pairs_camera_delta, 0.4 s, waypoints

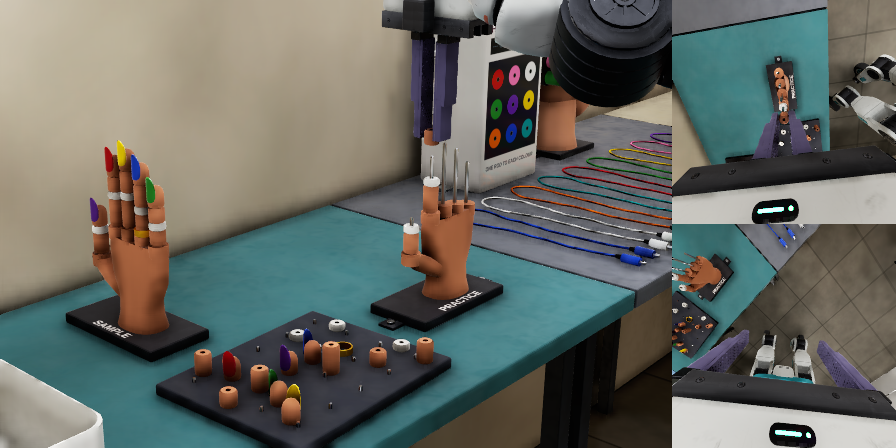R 442 -182 1166, 0 95 33, 100 3 -8, 128. L 117 -116 1309, -1 95 32, 74 22 -64, 18. Camera 553, 0 -95 -32

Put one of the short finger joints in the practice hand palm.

R: position x=+0 y=+0 z=+0 | L: position x=+1 y=+18 z=+9 rotation rx=+0.4 ry=+0.5 rz=-0.1 grip=-17
